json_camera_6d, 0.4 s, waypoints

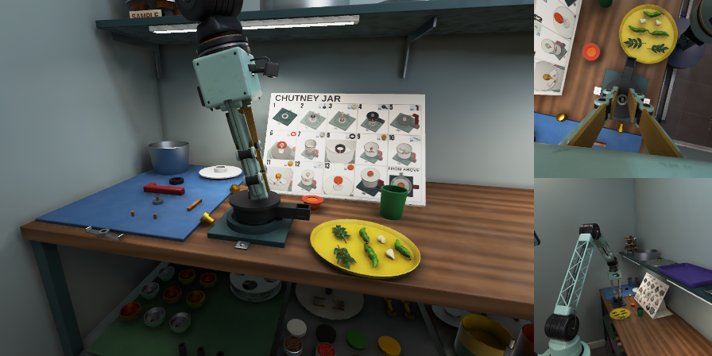R -17 14 528, 23 93 28, -13 31 -94, 25. Camera 266, 1 -95 -30
{"arm": {"position": [-0.017, 0.014, 0.528], "rotation": [0.964, -0.180, -0.198, -0.134, 0.315, -0.940], "gripper": 0.025}}

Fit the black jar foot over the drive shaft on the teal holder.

{"arm": {"position": [-0.015, 0.020, 0.530], "rotation": [0.971, -0.148, -0.188, -0.133, 0.318, -0.939], "gripper": 0.016}}
